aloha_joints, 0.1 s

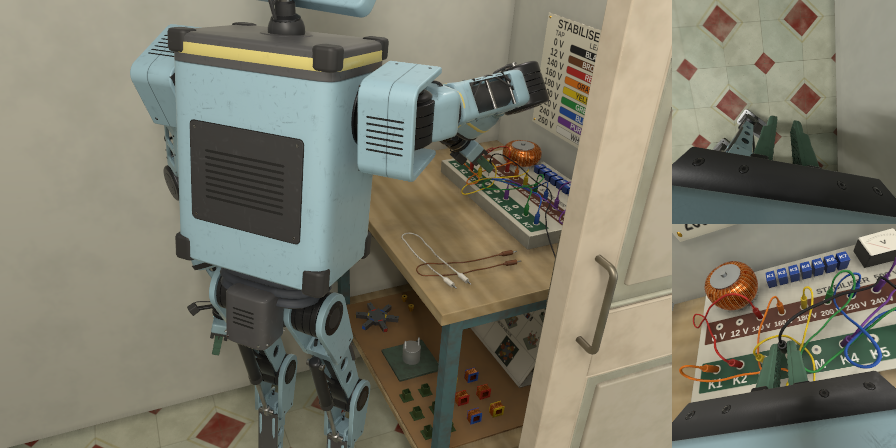R joints 99 30 -123 90 -135 77 -56, 570 -291 915, 50 -50 -71, -70 -71 0, 10. L joints 31 25 -123 63 29 -41 33, 34 288 474, -15 21 -97, 88 47 -4, 20. Torso joints 508. Base. Camera -1015 -619 1682, 77 38 -52, 44 -90 -2
[0.543, 0.436, -2.152, 1.094, 0.508, -0.714, 0.583, 0.18, 1.737, 0.523, -2.149, 1.577, -2.361, 1.338, -0.975, 0.09, 0.508, 0.000, 0.000, 0.000]

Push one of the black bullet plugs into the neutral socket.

[0.543, 0.436, -2.153, 1.093, 0.509, -0.714, 0.582, 0.18, 1.726, 0.520, -2.151, 1.568, -2.364, 1.333, -0.973, 0.00, 0.508, 0.000, 0.000, 0.000]
